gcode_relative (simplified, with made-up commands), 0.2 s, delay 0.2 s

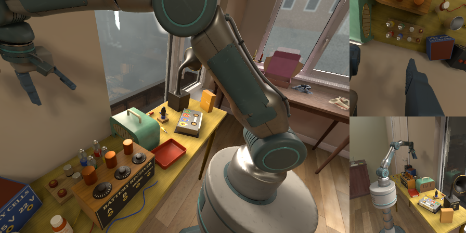R 727 101 1384, 19 -8 -98, 34 94 -1, 90. Base. Camera 227 395 1645, 19 -81 -56, -95 -29 9

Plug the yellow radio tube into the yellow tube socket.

G91 G1 X0.8 Y0.5 Z-21.7
